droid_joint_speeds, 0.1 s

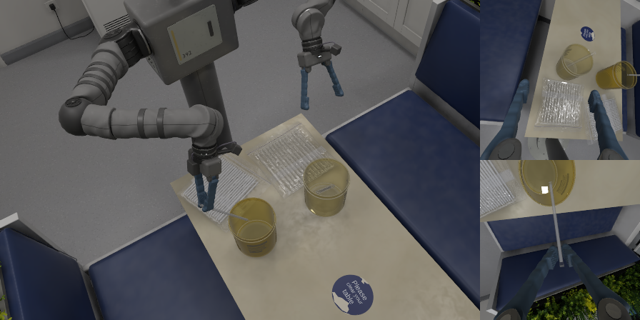R joints 108 40 -104 97 -140 114 -77, 618 -283 1069, 30 -35 -89, 96 12 27, 8. L joints 122 63 -119 134 89 -69 -82, 502 219 1049, 54 -18 -82, -4 -98 19, 124. Camera 1215 -394 2092, -53 21 -82, 53 84 -13

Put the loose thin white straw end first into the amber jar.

[-0.21, -0.45, -0.35, -0.15, -0.31, -0.13, 0.00, 0.93, 0.00, 0.00, 0.00, 0.00, 0.00, 0.00, -0.01, 0.00]
